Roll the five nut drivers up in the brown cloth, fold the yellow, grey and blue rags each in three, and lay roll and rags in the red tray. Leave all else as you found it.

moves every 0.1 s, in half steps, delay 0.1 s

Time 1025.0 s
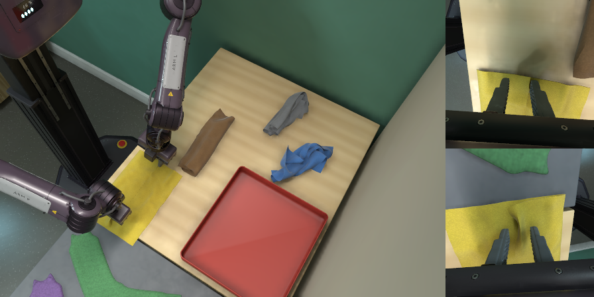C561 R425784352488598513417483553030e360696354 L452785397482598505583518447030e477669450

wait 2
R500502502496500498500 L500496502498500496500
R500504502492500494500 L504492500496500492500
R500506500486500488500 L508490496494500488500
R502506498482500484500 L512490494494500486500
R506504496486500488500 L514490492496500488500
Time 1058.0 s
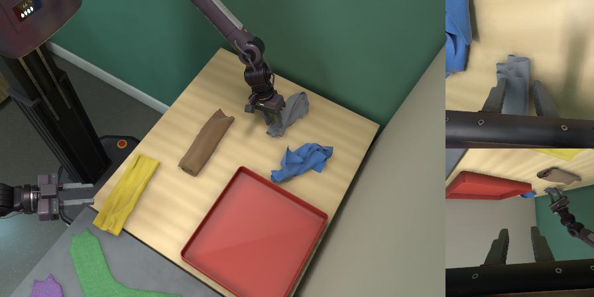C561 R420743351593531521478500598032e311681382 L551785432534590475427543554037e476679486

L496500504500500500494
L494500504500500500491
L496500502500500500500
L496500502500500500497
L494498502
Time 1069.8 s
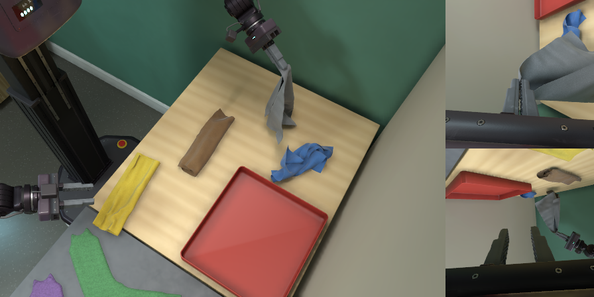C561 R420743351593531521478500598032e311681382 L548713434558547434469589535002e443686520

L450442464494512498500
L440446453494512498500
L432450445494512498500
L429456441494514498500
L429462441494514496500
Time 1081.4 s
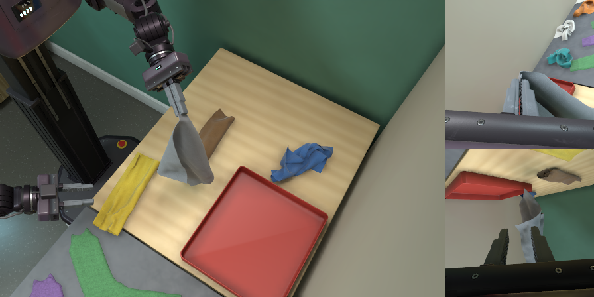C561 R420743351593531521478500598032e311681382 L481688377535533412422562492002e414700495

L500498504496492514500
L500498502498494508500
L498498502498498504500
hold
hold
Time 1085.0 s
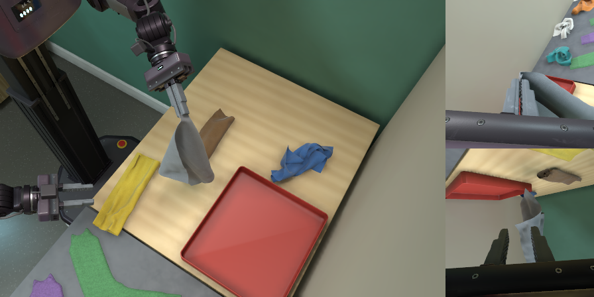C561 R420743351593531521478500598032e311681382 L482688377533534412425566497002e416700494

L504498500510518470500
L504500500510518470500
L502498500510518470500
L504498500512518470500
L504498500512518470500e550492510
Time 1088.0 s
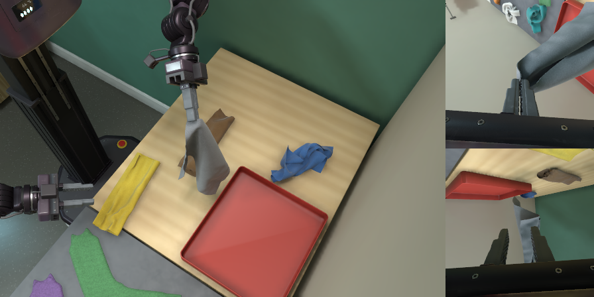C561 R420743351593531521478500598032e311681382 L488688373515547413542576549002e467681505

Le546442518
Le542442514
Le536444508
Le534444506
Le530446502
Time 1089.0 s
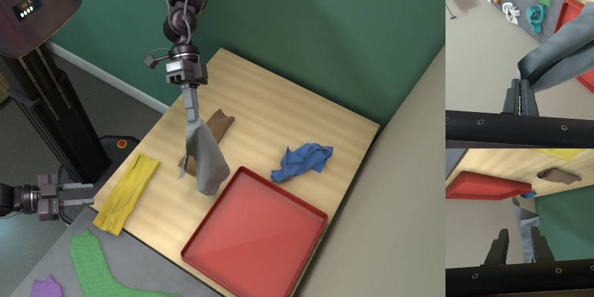C561 R420743351593531521478500598032e311681382 L488688373515547413542576549002e486651510

Le518454490
Le516454488
Le516452488
Le514456486
L498498502
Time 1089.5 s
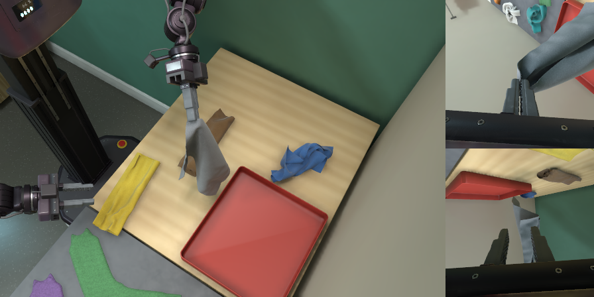C561 R420743351593531521478500598032e311681382 L488688373515547413542576549002e491639507

hold
hold
hold
L498498502502504496500
L498498502506508492500
L498498502510514486500
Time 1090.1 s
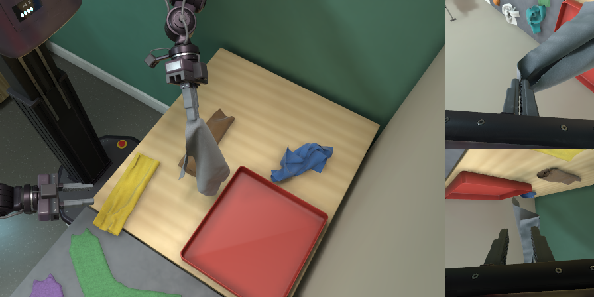C561 R420743351593531521478500598032e311681382 L488688373514548413545575549002e492635507

L498498502512518480500
L498498500514520476500
L498498500514522476500
L498498502514522474500
L498500502516522474500e508474480
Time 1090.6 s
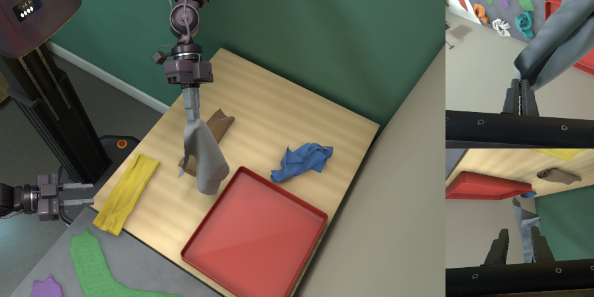C561 R420743351593531521478500598032e311681382 L488688373510555417564560547002e493632504

L498498502516522474500
L498498502516522476500
L498498502514522476500
L498498502514522474500
L498498502516522474500
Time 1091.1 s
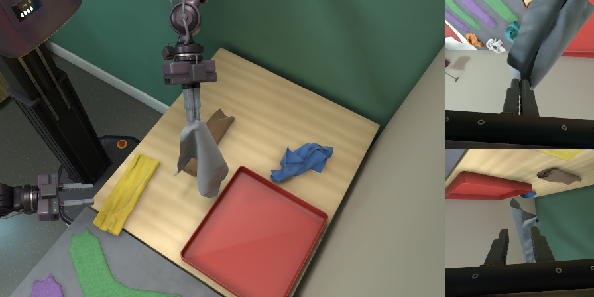C561 R420743351593531521478500598032e311681382 L488688373507565425587533537002e495626499

L498498502516522476500
L498498502514522476500
L498500502514522474500e502470472
L498500502512524474500
L498496502508526476500
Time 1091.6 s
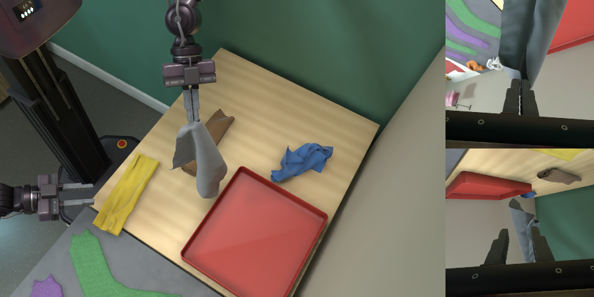C561 R420743351593531521478500598032e311681383 L488688373509574433598507520002e496619492

L498496502506528478500
L500500502504528476500
L500500502504528476500
L498498502504528478500
L498498502504528478500
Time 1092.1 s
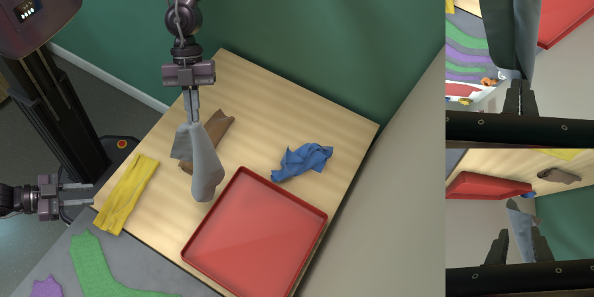C561 R420743351593531521478500598032e311682383 L488688373508576435599484493002e496616490

L498498502504528476500
L498498502504528476500
L498498502506528476500e500482490
L500498502506528478500
L500498502504528478500
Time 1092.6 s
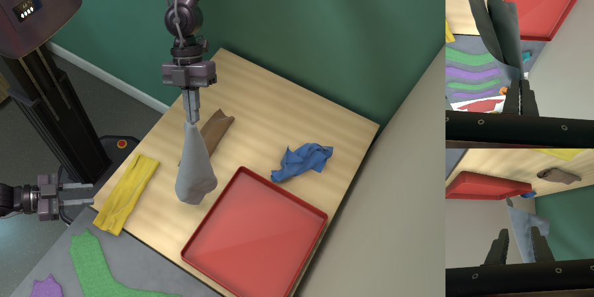C561 R420743351593531521478500598032e311681383 L488688373507577437587465467002e496613488

L498500504504528476500
L496498502504528476500
L496498502504528478500
L498498502504526478500e496480488
L500498502504526476500
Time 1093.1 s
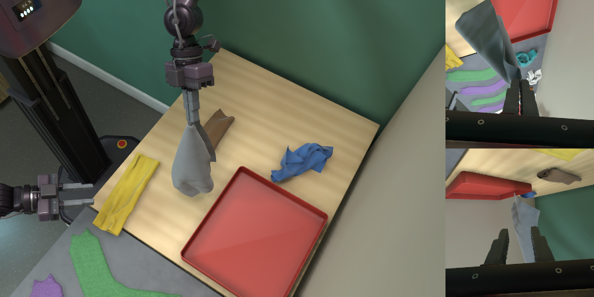C561 R420743351593531521478500598032e311681382 L488688373507579439566450444002e496610486

L498498502502528474500
L498500504502528474500
L500500504502526476500
L500498502502526476500
L498498502500526474500
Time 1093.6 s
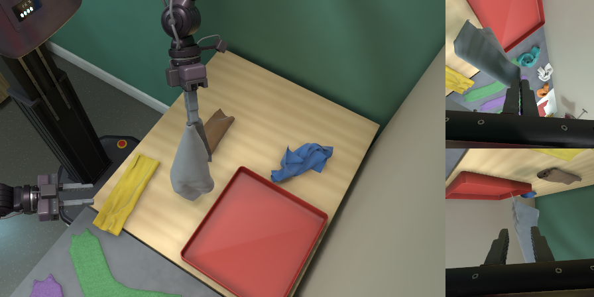C561 R420743351593531521478500598032e311681382 L488688373510578439536440429002e495606485

L498498502500526474500
L498498502502526476500
L498498502502528476500
L498498502502528474500
L500498504502526474500e496486496
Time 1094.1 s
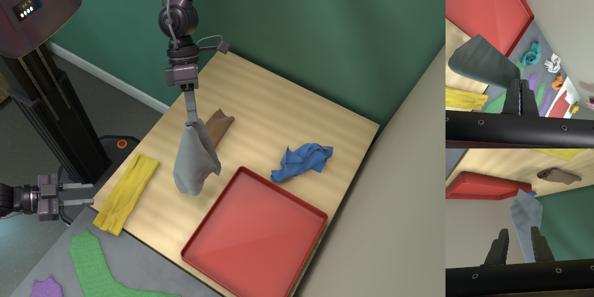C561 R420743351593531521478500598032e311681382 L488688373513577437502436423002e494604484

L500498502502526476500
L498498502500526478500
L498498502500522480500
L498498504500516484500
L498500504500512488500
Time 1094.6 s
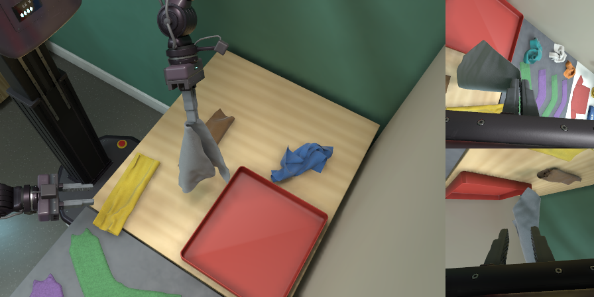C561 R420743351593531521478500598032e311681382 L488688373514575435471440425002e494602484

L500500502500508494500
L498498502500502498500
L498498502
L498498502
hold
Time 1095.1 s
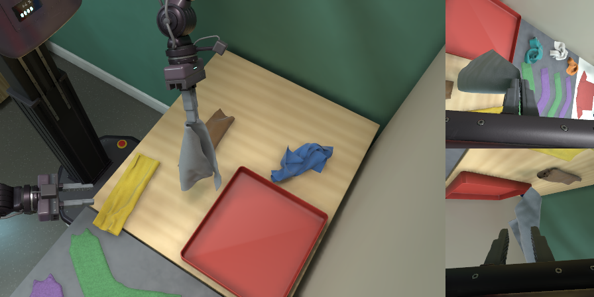C561 R420743351593531521478500598032e311681382 L488688373514574435466442426002e493602484

hold
hold
hold
hold
hold
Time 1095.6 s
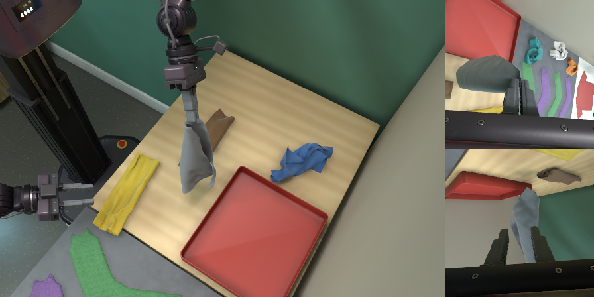C561 R420743351593531521478500598032e311681382 L488688373514574435466442426002e493602484

hold
hold
hold
hold
hold
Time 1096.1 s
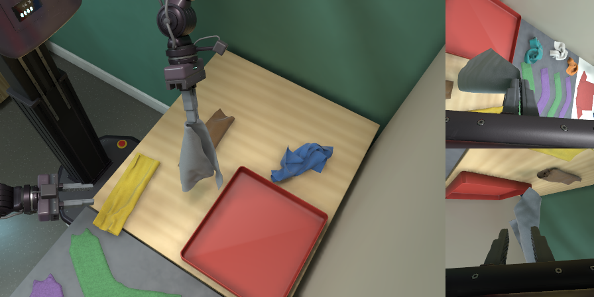C561 R420743351593531521478500598032e311681382 L488688373514574435466442426002e493602484

hold
hold
hold
hold
hold
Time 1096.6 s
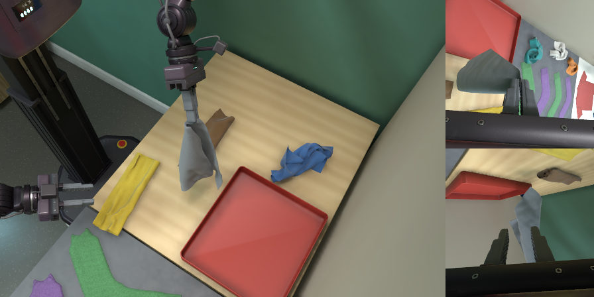C561 R420743351593531521478500598032e311681382 L488688373514574435466442426002e493602484

hold
hold
hold
hold
L498498502502504496500
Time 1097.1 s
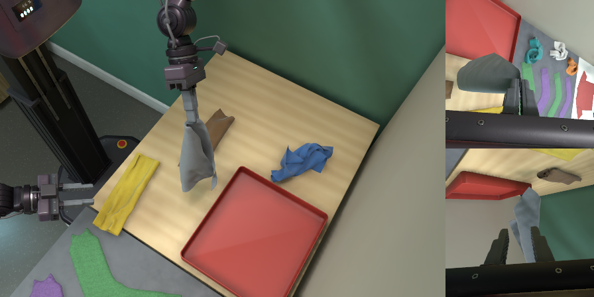C561 R420743351593531521478500598032e311681382 L488688373514574435466442426002e493602484

L498498502502510492500
L498498502504514488500
L498498504504518486500
L498498504504522484500e502508502
L498500504506524482500
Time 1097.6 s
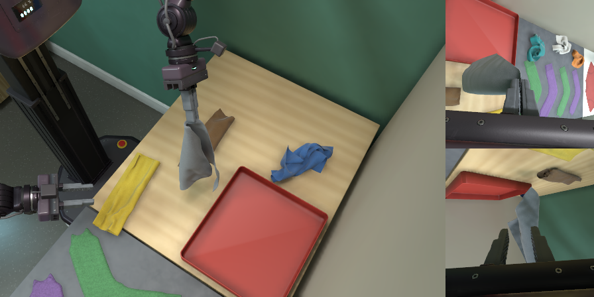C561 R420743351593531521478500598032e311681382 L488688373514575435454447429002e493601484

L498500504506522480500
L498498504506522480500
L496498502506524482500
L496500502506524482500e502504496
L498500504506524480500e504514500
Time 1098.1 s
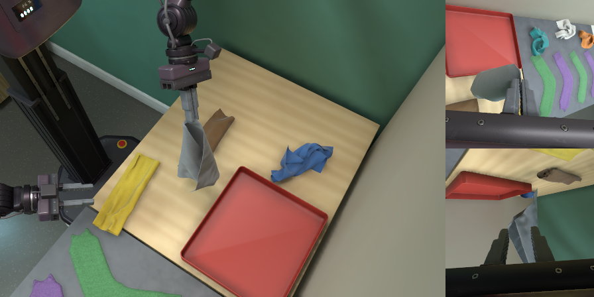C561 R420743351593531521478500598032e311681382 L487688373513577437429463440002e493600483

L500498504506522480500
L498498504506522482500
L498498504506524482500
L498498502506524480500
L496498502506524480500
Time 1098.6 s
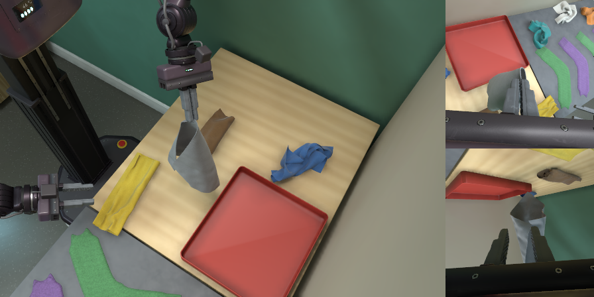C561 R420743351593531521478500598032e311681382 L487688374513578439412481457002e493600482

L496498504506522482500
L498498504506522482500e502502496
L498500504504524482500e506512500
L498500504504524482500
L498498504504524482500
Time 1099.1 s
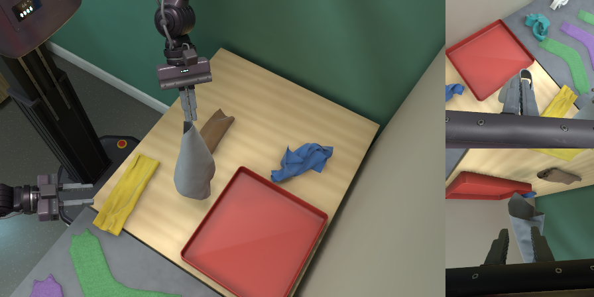C561 R420743351593531521478500598032e311681382 L487688374513579440403499477002e493599481

L498498502504524482500
L496498502504526482500
L496498502506524482500
L498498504506524482500e502504498
L498498504504524482500e506514506
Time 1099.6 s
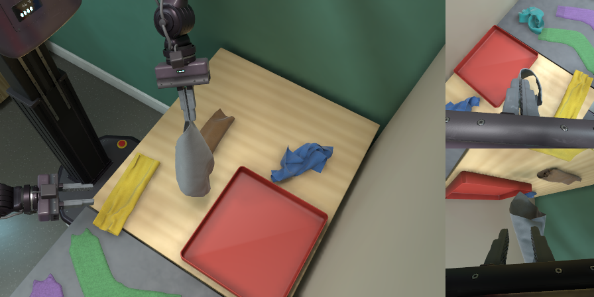C561 R420743351593531521478500598032e311681382 L486688374513580441401516500002e492597480

L498500504504524484500
L498498504504524484500
L498498504504524482500
L496498504506524482500
L496498502506526482500
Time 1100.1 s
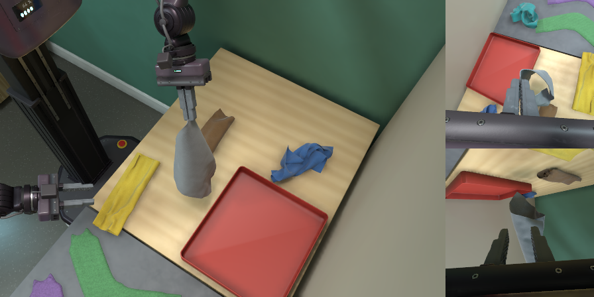C561 R420743351593531521478500598032e311681382 L486688374513580442408532524002e492597480

L498498502504524482500e502504500
L498498504504522484500e506514504
L498500506504520486500
L500500504502516488500
L498498502502512492500
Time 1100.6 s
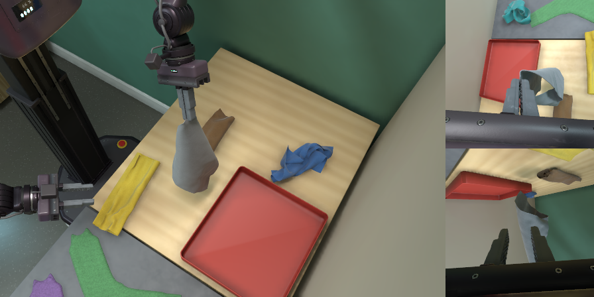C561 R420743351593531521478500598032e311681382 L486688375513581443421543543002e492597480

L498498502502506496500
L498498502500502498500
hold
hold
hold
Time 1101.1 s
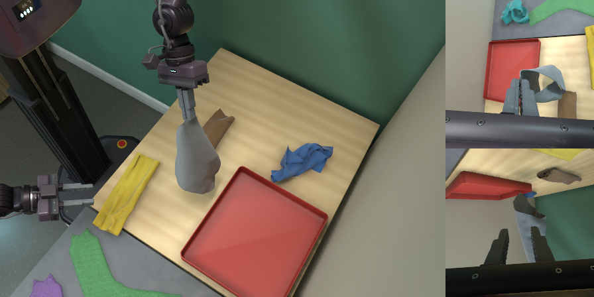C561 R420743351593531521478500598032e311681382 L486688375513581443424545547002e492597480

hold
hold
hold
hold
hold
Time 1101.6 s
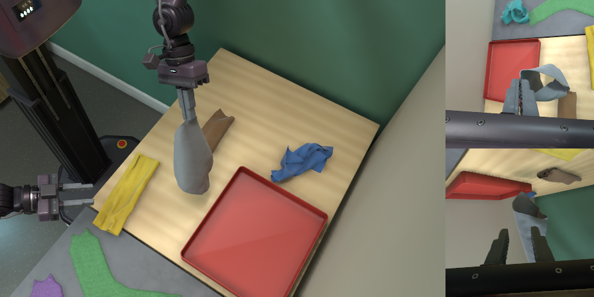C561 R420743351593531521478500598032e311681382 L486688375513581443424545547002e492597480

hold
hold
hold
hold
hold
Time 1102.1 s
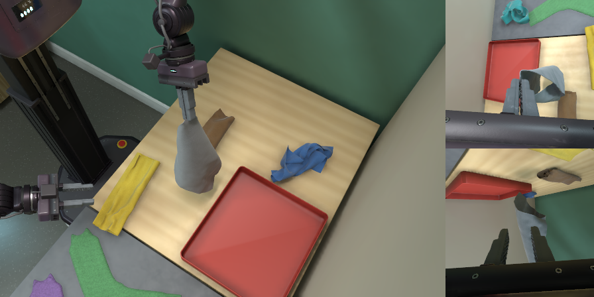C561 R420743351593531521478500598032e311681382 L486688375513581443424545547002e492597480

hold
hold
hold
hold
hold
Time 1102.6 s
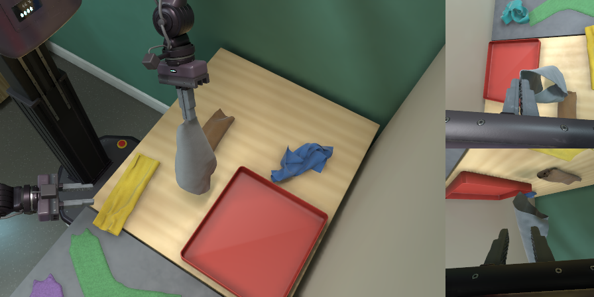C561 R420743351593531521478500598032e311681382 L486688375513581443424545547002e492597480

hold
hold
hold
hold
hold
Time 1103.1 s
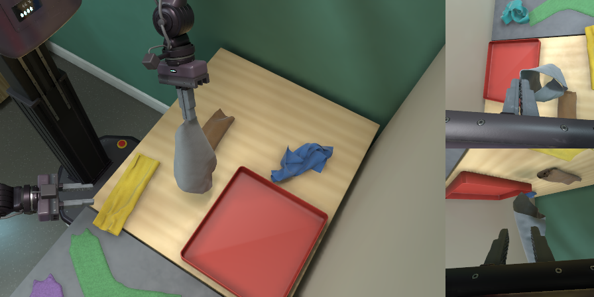C561 R420743351593531521478500598032e311681382 L486688375513581443424545547002e492597480

hold
hold
hold
hold
hold
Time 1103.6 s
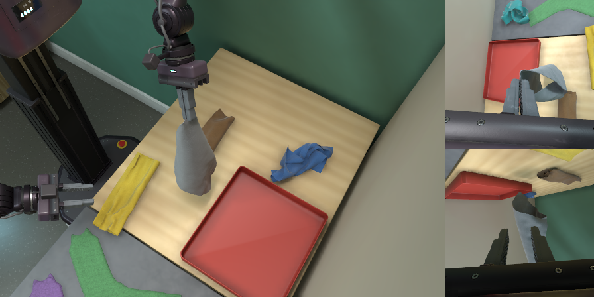C561 R420743351593531521478500598032e311681382 L486688375513581443424545547002e492597480

hold
hold
hold
hold
hold
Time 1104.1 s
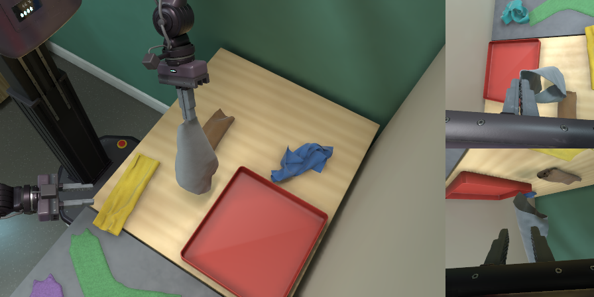C561 R420743351593531521478500598032e311681382 L486688375513581443424545547002e492597480

hold
hold
hold
hold
hold
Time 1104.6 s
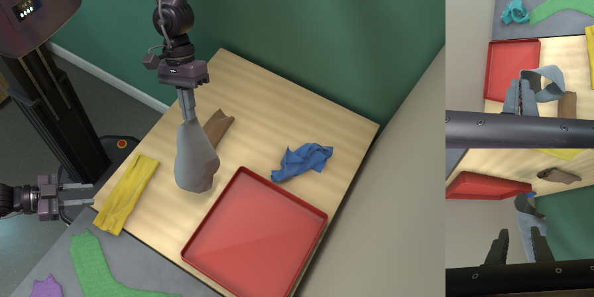C561 R420743351593531521478500598032e311681382 L486688375513581443424545547002e492597480

hold
hold
hold
hold
hold
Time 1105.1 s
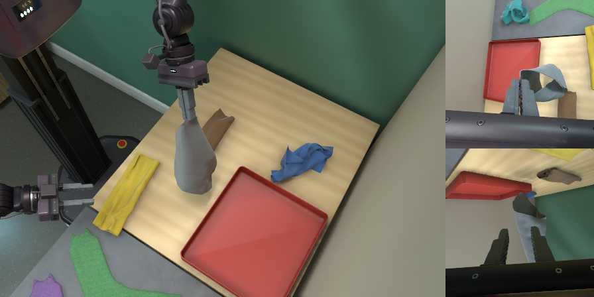C561 R420743351593531521478500598032e311681382 L486688375513581443424545547002e492597480

hold
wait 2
L498498504498496502500
L498498504498492506500
L496500506498488510500
L494500508496484512500
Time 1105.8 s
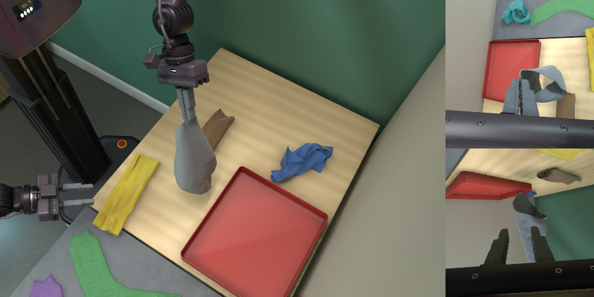C561 R420743351593531521478500598032e311681382 L485688375513581443422544544002e492597480

L494500508496480514500
L494498508496478516500
L494498508496478516500
L494498508496478516500
L494500508494478516500
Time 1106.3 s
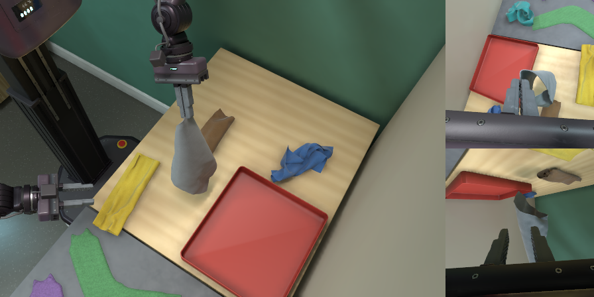C561 R420743351593531521478500598032e311681382 L484688376512581442410533527002e493600482

L492500506494478516500
L492498506496480516500
L494498508496478516500
L494498508496478516500
L494498506494478516500
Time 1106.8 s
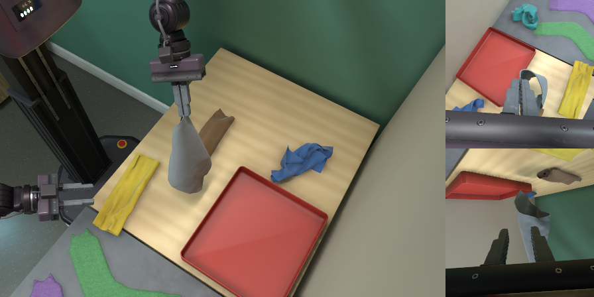C561 R420743351593531521478500598032e311681382 L483688377512580441402519506002e494603485

L494498506494478516500
L494500508496478516500
L494500508496478516500
L494498508496480516500e500502504
L494498506494480516500
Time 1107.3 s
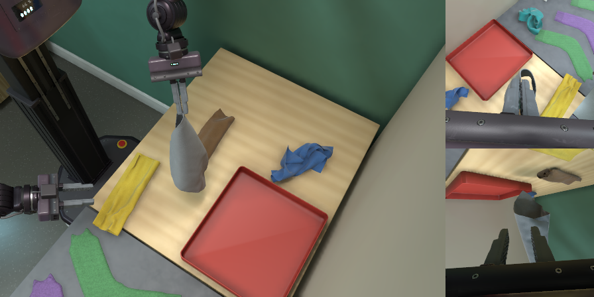C561 R420743351593531521478500598032e311681382 L482688379512579440401504485002e494605487

L494498506494478516500
L492498508494478516500
L494498508494480516500
L494500506494480516500
L494500506492480518500
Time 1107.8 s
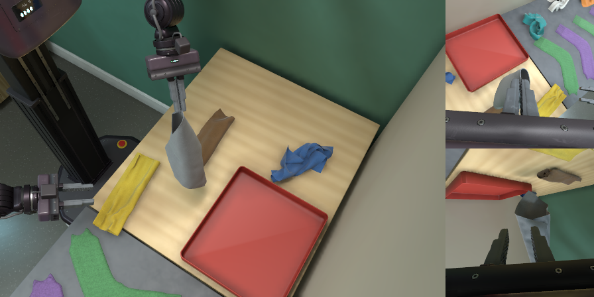C561 R420743351593531521478500598032e311681382 L480688380513578438407488466002e495607490

L494498506492480518500
L494498508494480516500
L494498508494478516500
L494498506494478516500
L494498506494480516500
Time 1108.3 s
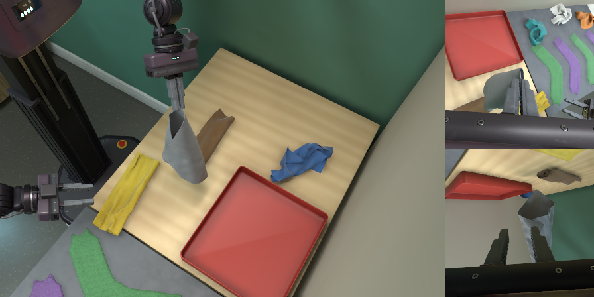C561 R420743351593531521478500598032e311681382 L479688381513575436419471450002e495611493

L494500506494480518500
L494498506492480518500e500504506
L494498506492480516500
L494498506494480516500
L492500506494480516500
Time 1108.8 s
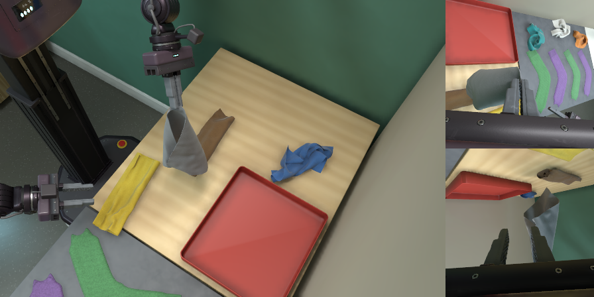C561 R420743351593531521478500598032e311681382 L478688382514573433436455438002e495612495

L494500506494480516500
L496498506494482514500
L496498504496486512500
L496500504498490508500
hold
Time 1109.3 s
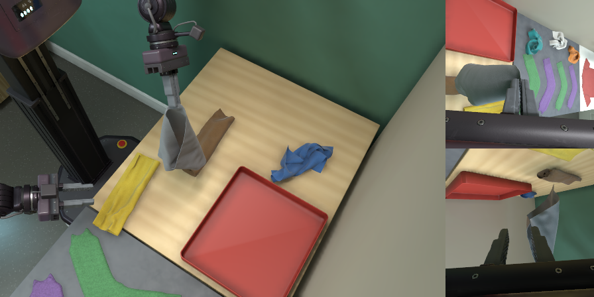C561 R420743351593531521478500598032e311681382 L477688383515572432454444431002e495615497

hold
L498498502
hold
hold
hold
